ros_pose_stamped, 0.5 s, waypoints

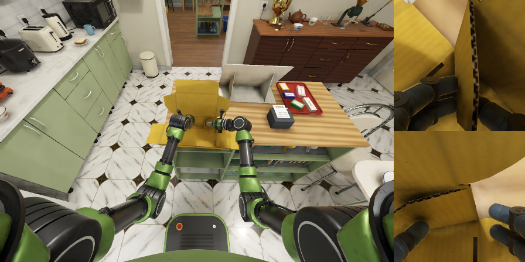R 655 -106 44, 61 17 -78, 6 -98 -17, 59, tips 0 -39 145, 12 37 146, -12 38 147. L 652 89 23, 37 28 -88, 61 -79 0, 0, tips 0 6 144, 12 -8 145, -12 -7 144. Base. Head 0 54. Camera 100 0 746, 58 0 -81, 0 -100 0
right_pose: {position: {x: 0.6547, y: -0.1059, z: 0.0443}, orientation: {x: -0.942, y: 0.000, z: -0.322, w: 0.091}}
right_gripper: {position: 0.0587}
right_thumb: {thumb_x: 0.0000, thumb_y: -0.0386, thumb_z: 0.1454}
right_index: {index_x: 0.0115, index_y: 0.0369, index_z: 0.1465}
right_middle: {middle_x: -0.0115, middle_y: 0.0375, middle_z: 0.1468}
left_pose: {position: {x: 0.6515, y: 0.0891, z: 0.0230}, orientation: {x: -0.919, y: -0.312, z: -0.229, w: 0.076}}
left_gripper: {position: 0.0000}
left_thumb: {thumb_x: 0.0000, thumb_y: 0.0061, thumb_z: 0.1443}
left_index: {index_x: 0.0115, index_y: -0.0080, index_z: 0.1448}
left_middle: {middle_x: -0.0115, middle_y: -0.0071, middle_z: 0.1444}
base: {forward: 0.0000, left: 0.0000, turn_left: 0.000}
head: {pan: 0.001, tilt: 0.949}

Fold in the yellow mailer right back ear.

right_pose: {position: {x: 0.6204, y: -0.1091, z: 0.0605}, orientation: {x: -0.967, y: 0.066, z: -0.232, w: 0.088}}
right_gripper: {position: 0.0591}
right_thumb: {thumb_x: 0.0000, thumb_y: -0.0384, thumb_z: 0.1450}
right_index: {index_x: 0.0115, index_y: 0.0371, index_z: 0.1465}
right_middle: {middle_x: -0.0115, middle_y: 0.0374, middle_z: 0.1469}
left_pose: {position: {x: 0.6518, y: 0.0880, z: 0.0050}, orientation: {x: -0.921, y: -0.312, z: -0.222, w: 0.075}}
left_thumb: {thumb_x: 0.0000, thumb_y: -0.0238, thumb_z: 0.1243}
left_index: {index_x: 0.0115, index_y: 0.0148, index_z: 0.1331}
left_middle: {middle_x: -0.0115, middle_y: 0.0179, middle_z: 0.1327}
base: {forward: 0.0002, left: 0.0002, turn_left: 0.000}
